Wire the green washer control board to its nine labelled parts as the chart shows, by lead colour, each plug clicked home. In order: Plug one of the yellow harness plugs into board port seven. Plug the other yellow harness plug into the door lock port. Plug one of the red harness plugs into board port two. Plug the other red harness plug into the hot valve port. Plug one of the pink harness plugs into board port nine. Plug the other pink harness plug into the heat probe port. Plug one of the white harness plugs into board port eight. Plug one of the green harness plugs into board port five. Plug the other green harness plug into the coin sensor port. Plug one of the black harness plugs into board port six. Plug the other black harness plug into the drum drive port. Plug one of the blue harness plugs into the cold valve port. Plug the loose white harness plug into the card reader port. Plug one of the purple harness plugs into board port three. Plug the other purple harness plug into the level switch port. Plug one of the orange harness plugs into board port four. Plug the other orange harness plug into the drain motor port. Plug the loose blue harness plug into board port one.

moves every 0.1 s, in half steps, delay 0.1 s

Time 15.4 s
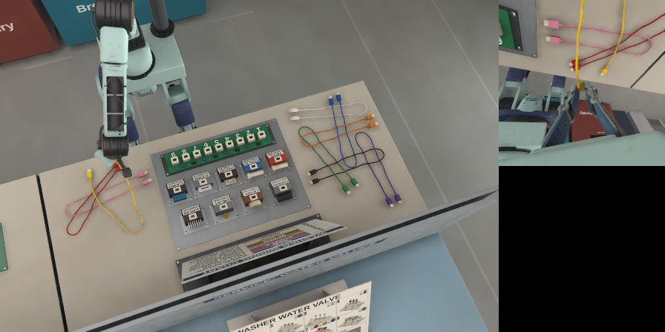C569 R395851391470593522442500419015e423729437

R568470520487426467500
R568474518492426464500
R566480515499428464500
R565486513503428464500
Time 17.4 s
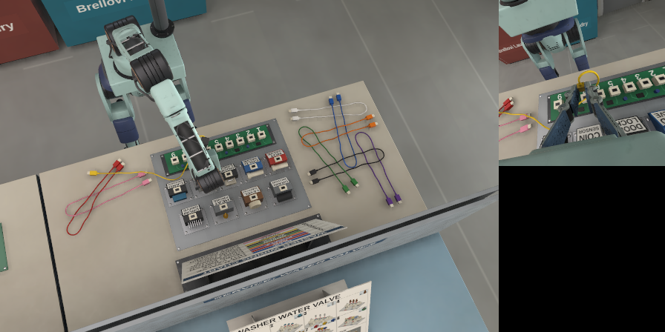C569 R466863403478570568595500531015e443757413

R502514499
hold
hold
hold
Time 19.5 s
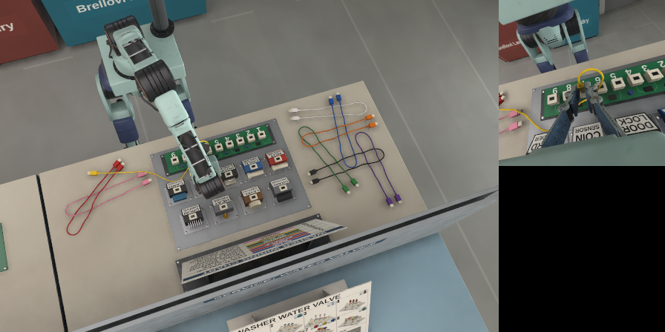C569 R465872402477570568595500532015e445764409

R502502499
R503502503
R501502504
R497502503
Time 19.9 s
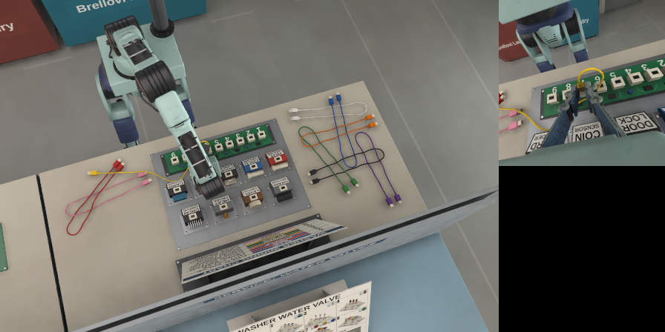C569 R465872401477570568595500532015e446764409

R496502501
R496504500
R497504499
R500504500
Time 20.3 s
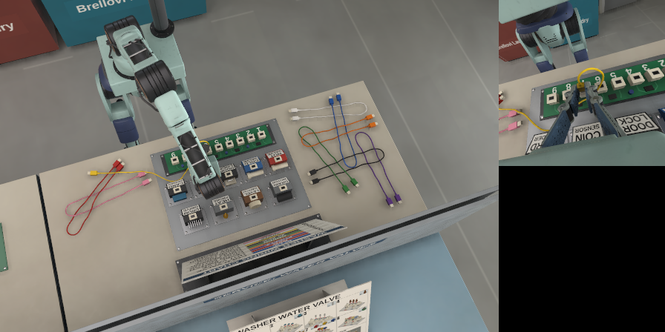C569 R465872402477570568595500532015e445764409

R500506500
R501506502
R501508502
R500508500
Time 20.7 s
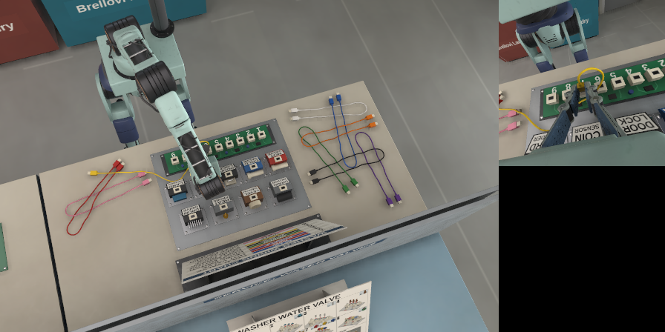C569 R465873402477570568595500532015e446764409

R499510498
R497512499
R497512499
R497514499
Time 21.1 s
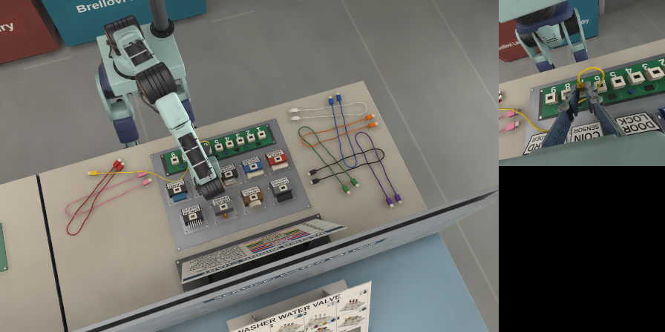C569 R465873402477569568595500532015e446765408

R497516499
R498518501
R497516499
R497516499
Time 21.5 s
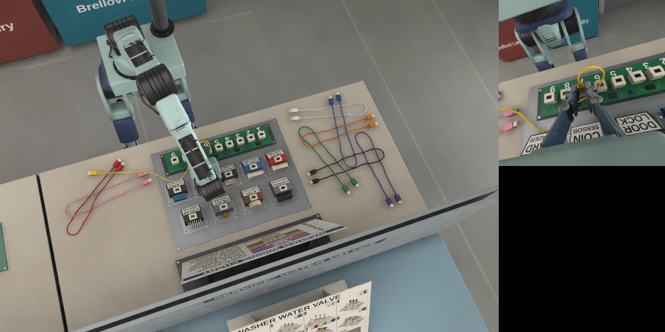C569 R465875402477569568595500532015e446766408

R497520499
R497524499
R499502498498500501500
hold
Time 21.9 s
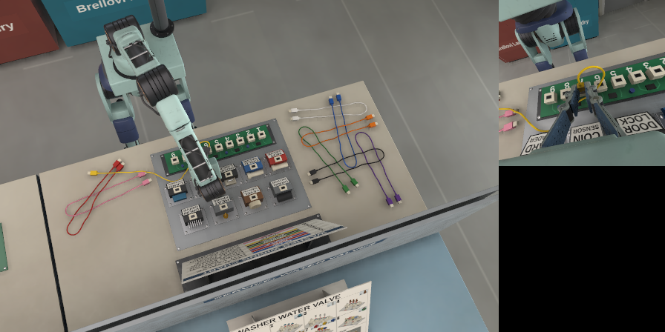C569 R465875401477569569595500532015e446767407

R500502500497500499500
hold
R499502498
hold
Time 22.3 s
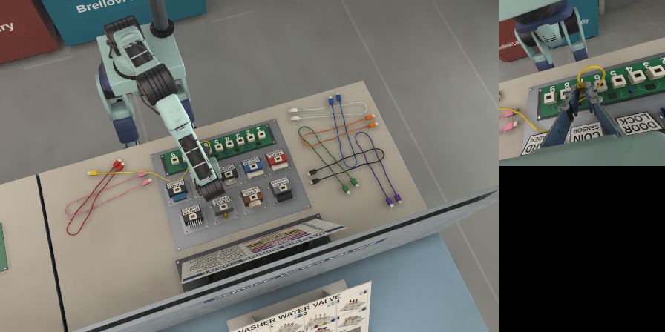C569 R465875402477569568595500532015e446766408

R497502499497500499510
R497502499497500499509
hold
hold
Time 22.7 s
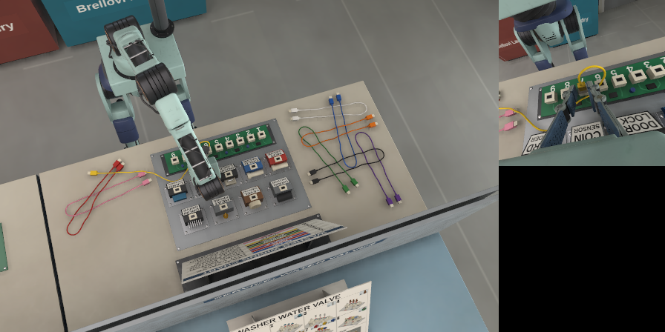C569 R465875401477570568595500532024e446766408

R503496497
R507482484
R511464468
R513446452
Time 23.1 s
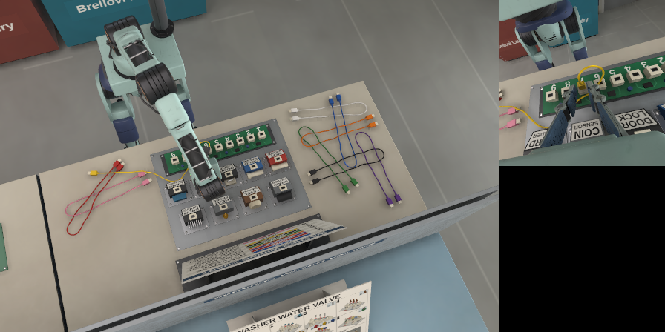C569 R466872399477570567595500532024e446765408

R508428445498502501500
R488412453491512499500
R460410469481526495500
R430428487470542495500
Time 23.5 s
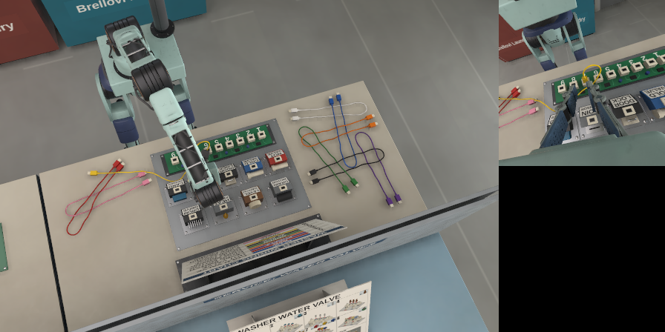C569 R465856389482574565597501526024e443762409

R411450497462554496500
R401466505457560500500
R393474508455564505500
R390480509455566511500
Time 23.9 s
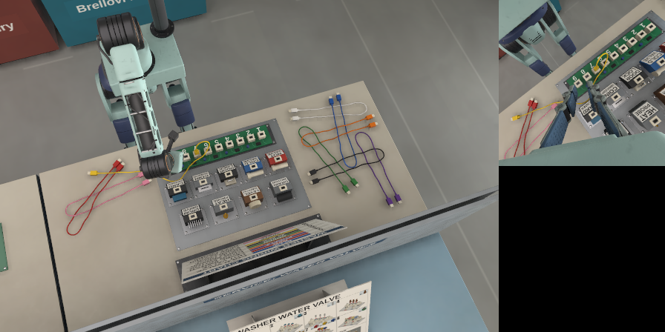C569 R445846388507591542599500484024e425736426

R390488509456566520500
R392496509458566525500
R393502506462566530500
R399508506466562533500
